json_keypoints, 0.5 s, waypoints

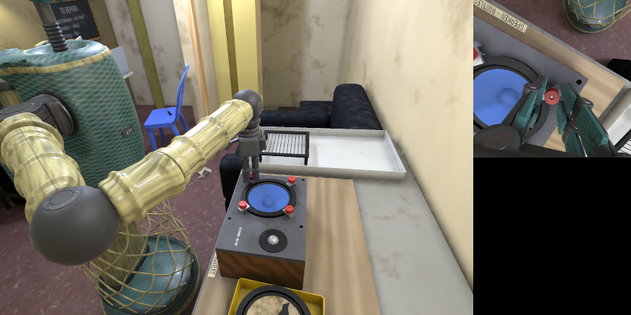R 652 -21 1034, 0 -1 -100, -29 96 -1, 27. Base. Camera 854 -664 1551, -30 78 -56, 95 31 -8
{"arm": {"points": [651.6, -20.2, 1154.4, 658.4, -43.3, 1034.6, 644.9, 1.2, 1034.2]}, "base": [0.0, 0.0, 0.000]}

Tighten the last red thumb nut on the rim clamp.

{"arm": {"points": [651.9, -21.3, 1153.9, 654.8, -31.6, 1034.0, 649.2, -12.4, 1033.8]}}
